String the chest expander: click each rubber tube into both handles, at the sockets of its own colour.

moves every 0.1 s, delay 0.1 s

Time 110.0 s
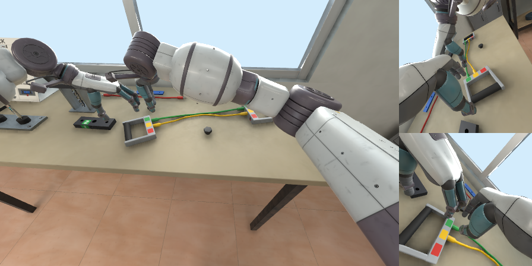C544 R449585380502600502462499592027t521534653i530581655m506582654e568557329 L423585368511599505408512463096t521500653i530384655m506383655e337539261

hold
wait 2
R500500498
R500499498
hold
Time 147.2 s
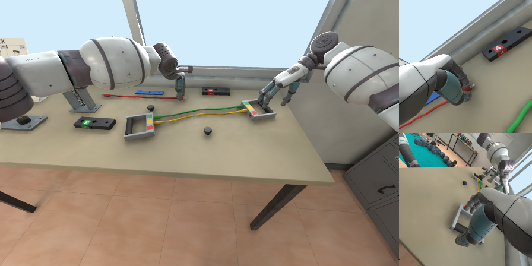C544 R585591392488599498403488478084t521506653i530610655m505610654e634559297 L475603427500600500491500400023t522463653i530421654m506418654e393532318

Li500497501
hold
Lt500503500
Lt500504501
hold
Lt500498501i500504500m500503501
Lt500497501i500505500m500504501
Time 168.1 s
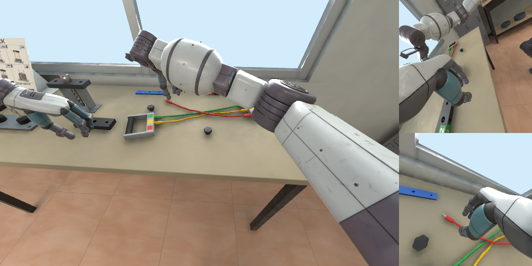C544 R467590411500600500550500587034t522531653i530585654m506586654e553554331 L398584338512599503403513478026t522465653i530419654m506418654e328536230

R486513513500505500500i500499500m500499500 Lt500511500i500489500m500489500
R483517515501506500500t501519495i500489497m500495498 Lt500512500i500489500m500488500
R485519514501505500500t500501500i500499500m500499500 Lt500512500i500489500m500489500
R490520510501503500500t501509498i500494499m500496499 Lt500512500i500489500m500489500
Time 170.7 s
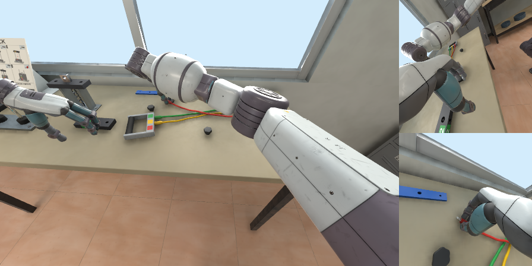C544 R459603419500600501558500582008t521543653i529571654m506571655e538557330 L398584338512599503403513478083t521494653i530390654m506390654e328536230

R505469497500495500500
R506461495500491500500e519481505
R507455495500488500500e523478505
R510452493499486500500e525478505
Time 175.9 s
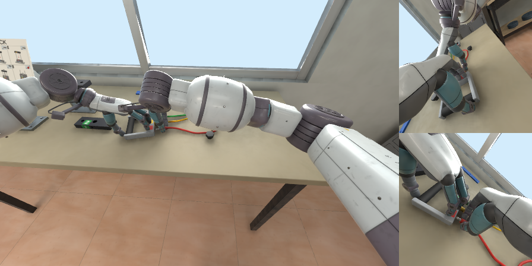C544 R460602367500600501478499598008t521543653i529572654m506571655e580568325 L434600360519598506404520480083t521494653i530390655m506391654e338545262

R494502502499501500500
R494502502500502500500
R494502501500502500500 Lm499497504
R494502500500503500500
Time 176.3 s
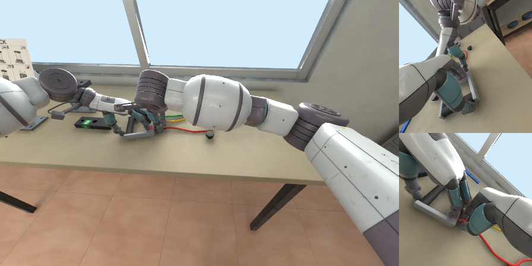C544 R458601366500600501480499598008t521543653i529571654m506571655e577567326 L434600360519598506404520480083t521494653i530390655m506391654e338545262

R493502500499503500500 L501523501
R492503500499502500500 L502524501m499496505
R491503500500502500500
Lm499494505
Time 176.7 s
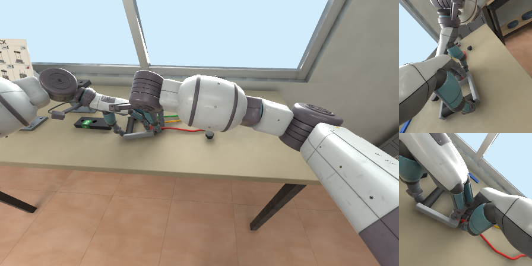C544 R456601366501600501484500599008t520543653i529571654m506571655e574568327 L434600360519598506404520481083t522494653i530390655m506392654e338545262

L501524500t500500501
R496503501499500501500 Lm499492505
hold
R496503501499499501500t503522492i500487495m500490496 Lm499497503
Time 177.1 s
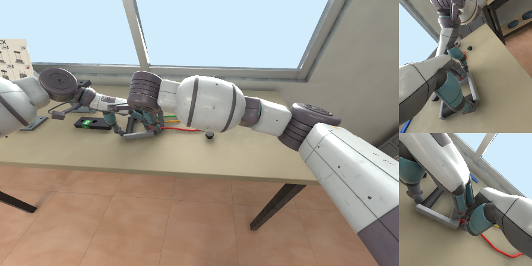C544 R456601366500600501486499599008t519543653i529571654m506572655e573568327 L434600360518598506404519480083t521495653i530390655m506393654e338545262

R498502502499496500500t501508498i500496499m500497499 L502524501t500501500i500503500m499499501
R501502503500493500500t500499500i500501500m501500500 L503524501t500491500i500505500m500504500
R502502503m501501500 L503524501t501478499i500512500m500507500
R502504503i500501500m500501500 Lt501469498i500518500m500510500
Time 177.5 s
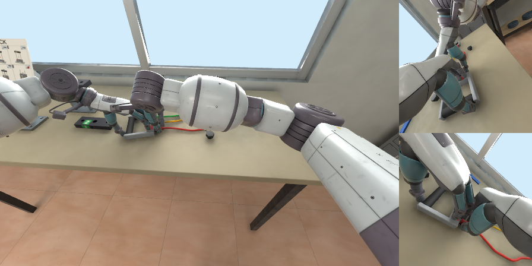C544 R456601366500600501480499598011t520541654i529573654m506572655e575568327 L435600360519598506404519480082t521495654i530391655m506393653e338545263

R506507504t499500500m500501500
R510510504499501500500t499497500i500502500m500503500 Lt502469497i500520499m500512500
R509509504t500494499i500506499m500507499
R504506503t501494499i500507499
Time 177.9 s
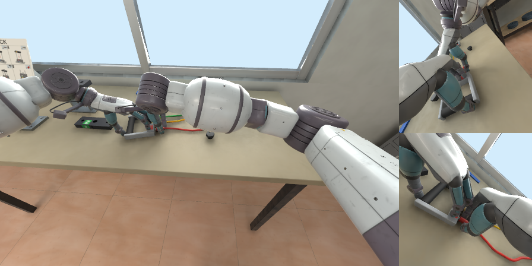C544 R459603366500600501480499598014t520540653i529575655m506574655e578569326 L435600360519598505404519480081t521493653i530391655m506393653e338545263

Rt501494500i501506500
Ri501502501m500505501 Lt502471498i500518499m500511500
Rt501498501i501501501m500501501 Lt501475499i500516500m500510501
Rt501503501i500497501m500497501 Lt501476499i500515500m500509501
Ri500496500 Lt501478499i500514500
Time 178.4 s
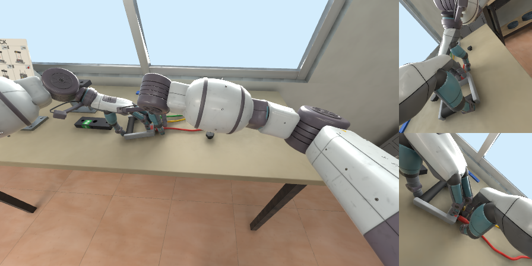C544 R460603366500600501480499598022t521537653i530580654m506577654e579569325 L435600360519598505404519480081t521494653i530391654m506393653e338545263

Rt500504500i500495500m499496500 Li500513500
Rt500506500i500494500m500495500
Rt500507500i500497500m500495500 Lt501479499m500508501
Ri500500499m500495500
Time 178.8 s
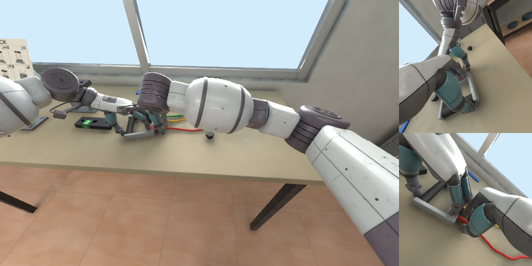C544 R460603366500600500480500598016t521538654i530576655m506573654e579569326 L435600360519598505404519480081t521494653i529391654m506393653e338545263

Rt500508499i500501499m500495500
Rt500503499m500494500 Lt501480500i500512501
Rt500503499m500494499 Lt501481500
Rt501514496i500494498m500496497 Li500511500m500507501
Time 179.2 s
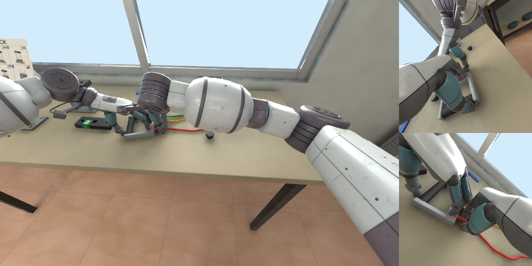C544 R460603366500600500480500598011t521541654i530576654m506569656e579569326 L435600360519598505404519480081t521494653i529391654m506394653e338545263

Rt504534487i499481493m501490494 Lt501479499i500513500m500508501
Rt507551474i499471487m501484491 Lt501475499i500515500m500509501
Rt508554470i499469485m501481490
Lt501476499i500514500
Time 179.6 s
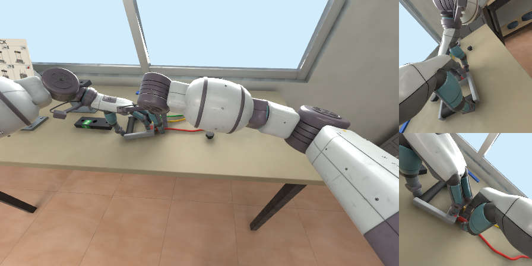C544 R460603366500600500480500598007t521544653i530574654m505569654e579569326 L435600360519598505404519480081t521494653i529391654m506394653e338545263

R497505503e498497501 Lt501477499
R495504502500502500500t509553470i499468485
R491503501500505499500
R488501500500507498500 L503523501t501478499i500512500m500508501
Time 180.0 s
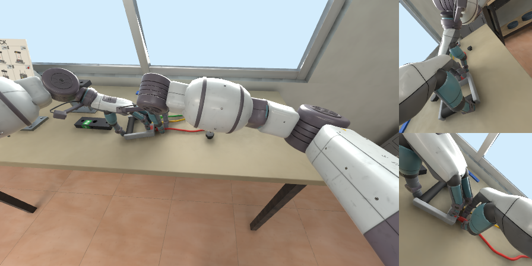C544 R459603366500600501480499598005t520545653i530574653m502567654e578568326 L435600360519598505404519480081t521494653i529391654m506394653e338545263

R485501499500508498500 L504523501t501479500m500507501
R484501498500508498500t511554470i501467484m506481490 Lt501480500i500510501m500506501
R486502498500505499500 L504524501t501481500i500508501m500505501
Lt501481500m500504501
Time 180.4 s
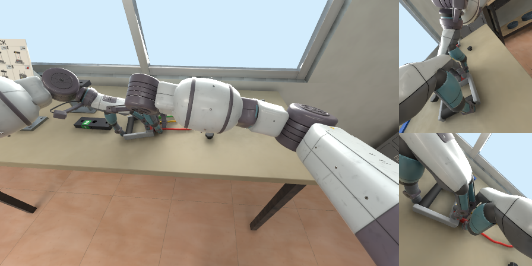C544 R456603365503600501493500600005t516545653i528573654m501569655e570568327 L435600360518598505404519480082t521497653i529393654m506396653e338545263

hold
hold
R487502499499502501500 L504524501t502467498i500516500m500508500
R483502498499505500500 L505524501t504448492i500529497m500515499
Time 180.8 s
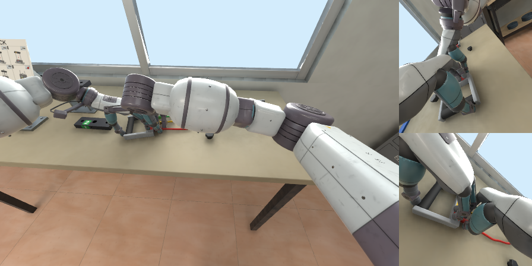C544 R456603365504600501495499600005t516546653i528573654m501570655e569568327 L435600360519598505404519480082t521497653i529393654m506396653e338545263

R481502497500506500500 L505524501t505439487i500534495m500518498
R480502496500505501500e479498503 L505524501t505437487i500535495m500518498
R480502496499504501500e482494504 Lt505437486
R480503497t517551471m507475487e485491504 L507524501t504442488i500534495m500502500e505498512
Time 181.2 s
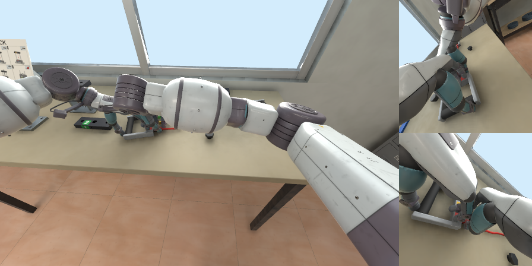C544 R455602365505600501505499600004t511549651i528573654m500574657e565568328 L434600360518598504404519479071t521496653i529394654m506413651e338545263

Re489495502 Lt503449491i500528497m500497501
R483504497499498502500 Lt502456494i500520499m500494502
Ri500466483m504468485 Lt501463496i500514500m500493502
Lt500471498i500509500m500493501
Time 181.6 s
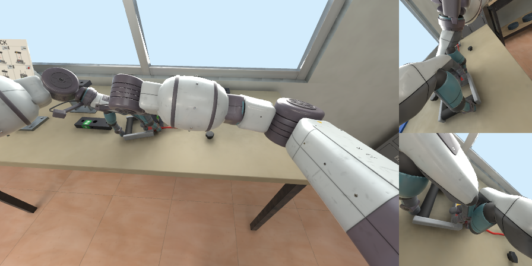C544 R454602365506600501508498600004t509552650i529573654m506579659e563565329 L434600360519598503404519479070t522496653i530399654m506412652e338544263

R487505496498497501500 L508524502t500475499i500507501m500494501
R493508498498491501500t519538478i500469484 L503520501t499481500i500502501m500492501
R498508500498484501500 L498516500t499491501i500493502m500487502
R504508501498480501500 L494512499t498500500i500489501m500483501
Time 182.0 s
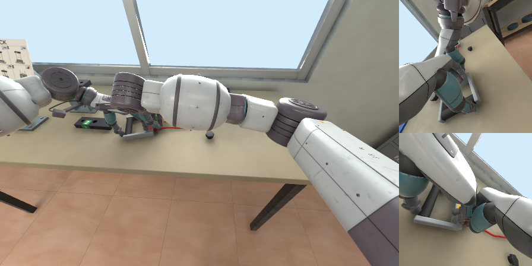C544 R453601365504600501501499600000t510559648i529571654m507578659e564565329 L434600360519598503404519479074t523495653i530398654m506403653e338544263

R508509502499481501500t518540476i500469484e530500496 L492509499t498503500i500489501m500484501
R506511501499487501500t516539477i500474487m500475487e522501496 L494508499t499506499i500491500m500486500
Rt513537479i500477488m500478488 L498508500t500503500i501495500m500489501
Lt500501500m500491501
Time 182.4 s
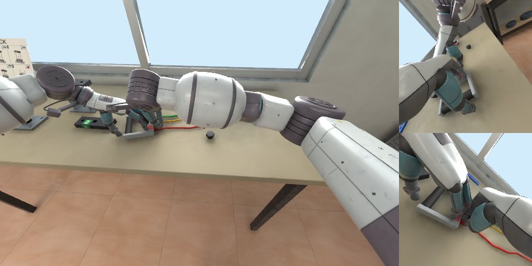C544 R456600366503600502481498598000t514557650i529566652m507570657e574563328 L431600359516599503403516480090t521497653i529384655m506388654e338544262

Rt513538478i500476488m500478488 Lm500492501
Rt514539477i500476487 Li500501500
Li500502500m500492501
Rt514540476i500475486m500477487 Li500503500
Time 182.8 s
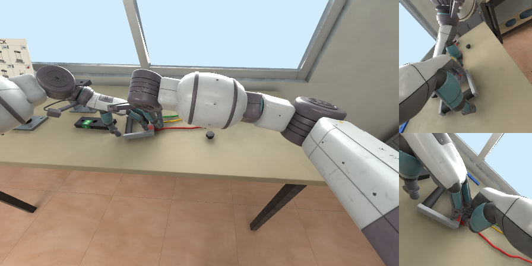C544 R456600366502600502480498598000t514557650i529566652m507570657e575564328 L431600359515599504403515480092t521497653i530383654m506388654e338543262

Rt514541475i499474486 Li500504500
Lm499491501
Rt512541476 L501506501i500505501
Rt510528485i498483491m498484490 L499495501
Rt507500499i499501499m497500497 L496480500i500505501
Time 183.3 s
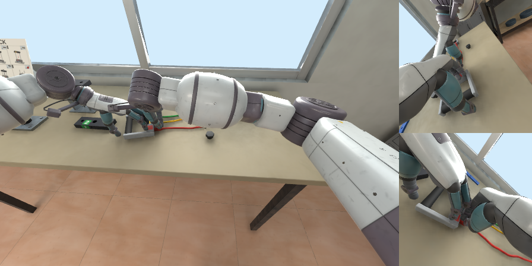C544 R456600366502600502481499598000t516557650i531566652m509570657e575564327 L431599359514599504403515480091t521497653i530384654m506388654e337543261

Rt506480503i500514502m499510497 L492466497i500504500m500493501
R500508500t507476504i501517503m500513499 L489458493i500500499m500504500e495484491
R499501500t506474504i501517503m500510500 L488461490i500498500m500507500
R499491500t504482502i501507501 L487465488
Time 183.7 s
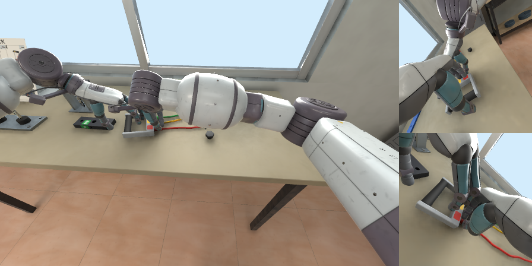C544 R456601365503600501480499598012t520544652i529576654m506577654e575564327 L428587357512599503403513480092t521497653i530390655m505379655e336539259

R501477500t501497500i501501500 L487471487
R505469499t499503500i500498500e503482503 L489475487m500502500
R518465499t498506500e514479501 L491481488
R531467498500501500500e527482497 L494486491
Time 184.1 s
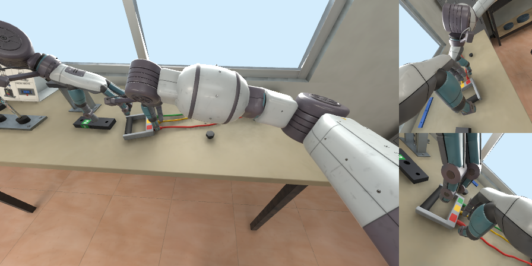C544 R457593365503600501480499598030t523531653i530583655m506581654e575560327 L423574351512599503403512480090t521497653i530387655m505386655e334535253

R544477498e538490492 L497492495
R550488498499502500500e545496488 L499497498
R553494498499502500500e550500484 L500501500
R553495498499502500500e549498482
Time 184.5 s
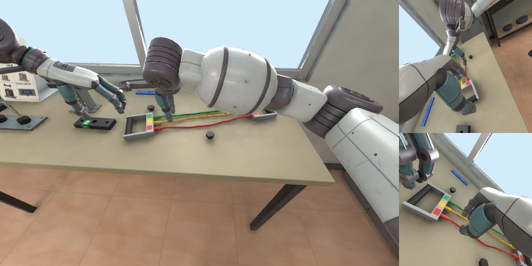C544 R470584364503600502481499598026t521534654i530582655m506581654e590555325 L421570349512599503403512480090t521497653i530387655m505387655e333534250

R553495497499502500500e549498479
R554494497499502500500e547496477
R554494497499502500500e547497474
R554494498500502500500e546496472
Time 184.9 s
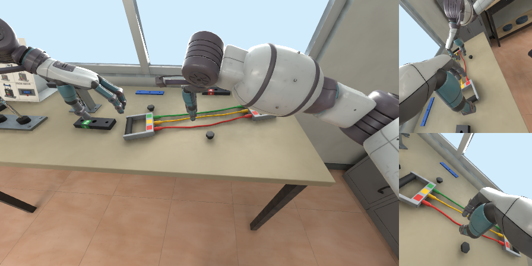C544 R495581362502600501484499599026t521535654i530582655m506581654e610554316 L421570349512599502403512480090t521497653i530387655m505387655e333534250

R553495498500502500500e545496470
R553495498499502500500e543495468
R553494497499502500500e541494466
R553494497e541493463
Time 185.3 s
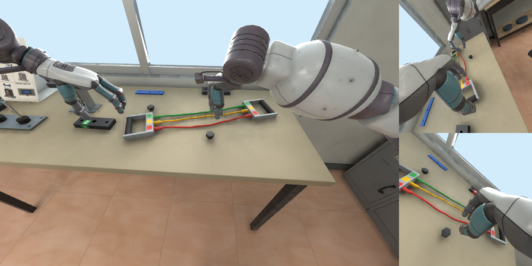C544 R518579361501600501487499599026t521535654i530582655m506581654e629553303 L421570349512599502403512480090t521497653i530387655m505387655e333534250

R553495497499502501500e539493461
R553495498e536492460
R550494497500502500500e533492461
R546495497500502500500e528492463
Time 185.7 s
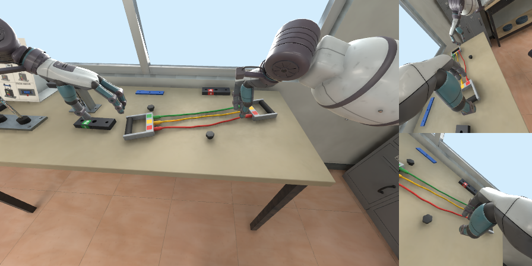C544 R540576360500600500489500599026t521535654i530582655m506581654e645550286 L421570349512599502403512480090t521497653i530387655m505387655e333534250

R539496498e522493468
R534497499500501500500e518493472
R527498499500501500500
R521497499
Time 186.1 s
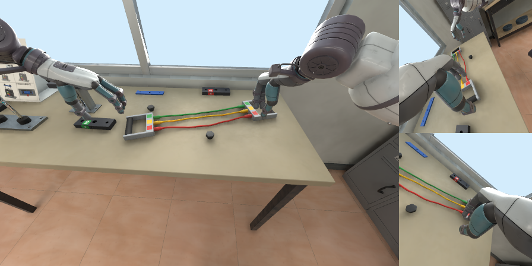C544 R557575359500600501491499600026t521535654i530582655m506581654e655547272 L421570349512599502403512480090t521497653i530387655m505387655e333534250

R512499500
hold
hold
R499500500
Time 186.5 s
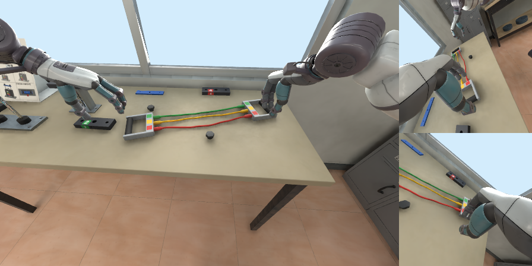C544 R562574358500600501491499600026t521535654i530582655m506581654e658546267 L421570349512599502403512480090t521497653i530387655m505387655e333534250

hold
hold
R500499499
R500499498
R500499498
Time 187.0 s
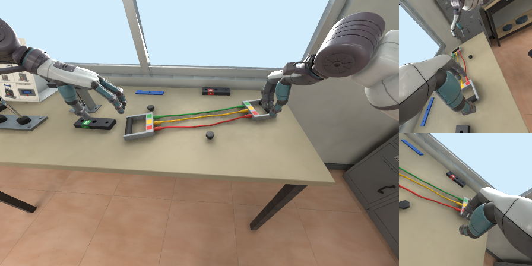C544 R562574358500600501492499600026t521535654i530582655m506581654e658546268 L421570349512599502403512480090t521497653i530387655m505387655e333534250

hold
hold
R500500500
hold
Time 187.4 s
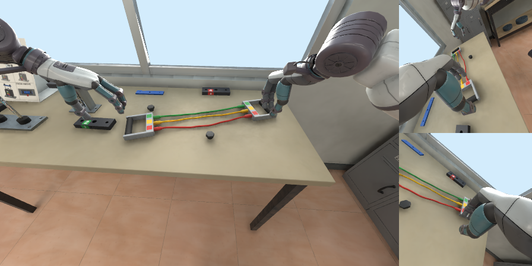C544 R562573358500600501492499600026t521535654i530582655m506581654e658546267 L421570349512599502403512480090t521497653i530387655m505387655e333534250

hold
hold
hold
hold
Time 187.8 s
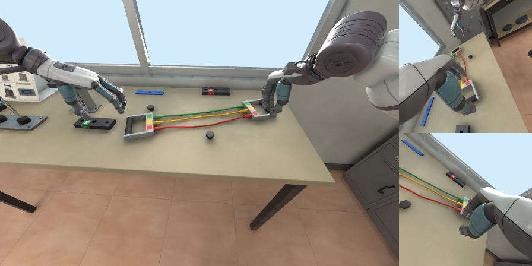C544 R562573358500600501492499600026t521535654i530582655m506581654e658546267 L421570349512599502403512480090t521497653i530387655m505387655e333534250

hold
hold
hold
hold
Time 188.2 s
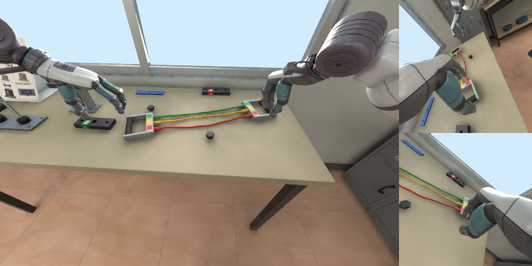C544 R562573358500600501492499600026t521535654i530582655m506581654e658546267 L421570349512599502403512480090t521497653i530387655m505387655e333534250

done
